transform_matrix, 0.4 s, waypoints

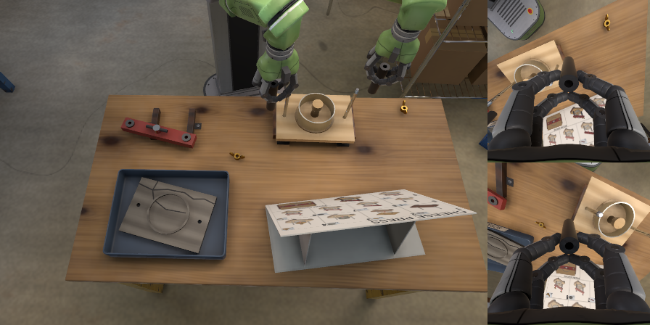R 562 -53 1071, 1 0 -100, -12 99 0, 18, tips 18 -16 146, 18 18 146, -18 5 142, -18 -6 142. L 570 236 1062, 0 0 -100, 61 79 0, 18, tips 18 17 146, 18 -18 146, -18 -6 142, -18 5 141. Base. Camera 1066 -238 1790, -41 8 -91, 22 98 -2
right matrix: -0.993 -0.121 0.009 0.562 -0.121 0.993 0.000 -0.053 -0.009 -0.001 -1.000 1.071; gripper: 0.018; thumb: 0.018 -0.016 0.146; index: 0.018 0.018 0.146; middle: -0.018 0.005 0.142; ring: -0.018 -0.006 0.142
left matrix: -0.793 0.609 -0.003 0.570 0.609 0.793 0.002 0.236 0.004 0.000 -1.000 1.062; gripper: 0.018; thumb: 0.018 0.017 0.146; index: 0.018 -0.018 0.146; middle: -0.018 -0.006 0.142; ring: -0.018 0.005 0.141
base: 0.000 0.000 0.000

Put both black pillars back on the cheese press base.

right matrix: -0.991 -0.132 -0.003 0.531 -0.132 0.991 0.007 -0.005 0.002 0.007 -1.000 1.110; gripper: 0.003; thumb: 0.018 0.001 0.139; index: 0.018 -0.007 0.136; middle: -0.018 -0.005 0.137; ring: -0.018 0.004 0.137
left matrix: -0.793 0.609 0.003 0.582 0.609 0.793 0.001 0.189 -0.002 0.003 -1.000 1.108; gripper: 0.004; thumb: 0.018 -0.001 0.139; index: 0.018 0.007 0.136; middle: -0.018 0.004 0.136; ring: -0.018 -0.005 0.136
